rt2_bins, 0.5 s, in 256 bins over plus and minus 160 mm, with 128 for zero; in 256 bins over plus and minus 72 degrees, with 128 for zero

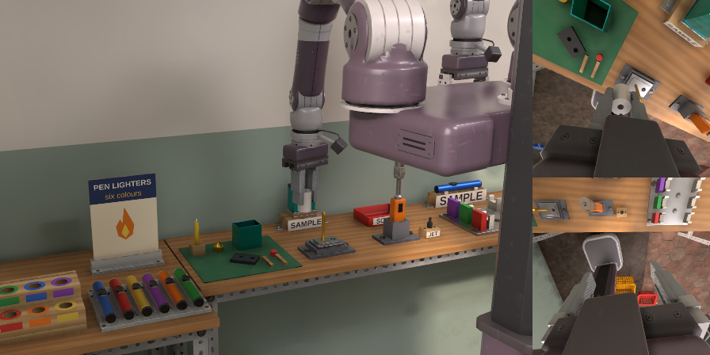R 294 -252 1126, 0 0 -100, 0 -100 0, 94. L 457 48 936, 1 1 -100, 14 -99 -1, 29. Base. Camera -730 900 1408, 81 -51 -28, -54 -84 0

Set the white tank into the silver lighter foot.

0 128 128 128 128 128 128 0 117 96 126 128 128 128 206 128 128 128
